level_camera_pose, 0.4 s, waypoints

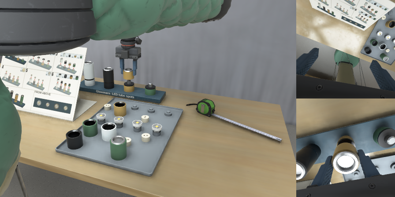R -88 392 1126, 0 100 0, 95 0 -33, 51. L -441 29 853, 0 100 0, 99 0 -16, 110. Camera 511, 1 43 90, 100 -1 0
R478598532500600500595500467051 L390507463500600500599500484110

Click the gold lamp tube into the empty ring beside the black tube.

R478598532500600500594500467040
